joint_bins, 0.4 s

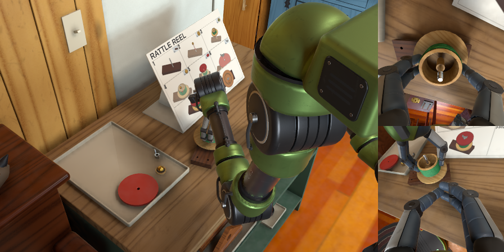R joints 4 -3 106 71 -101 39, 508 -55 104, 52 64 -57, 70 -70 -13, 0, tips 0 -3 145, 12 5 147, -12 5 146. L joints -13 12 99 21 -77 146, 568 69 64, 2 2 -100, 67 -74 0, 68, tips 0 42 143, 12 -43 146, -12 -42 144. Torso joints 668. Base. Camera -257 569 941, 67 -33 -67, -44 -90 0

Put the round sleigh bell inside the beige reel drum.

128 128 128 128 128 128 0 128 128 128 128 128 128 128 128 128 128 134 142 127 110 135 164 128 133 128 128 124 127 128 123 128 128 128 128 128
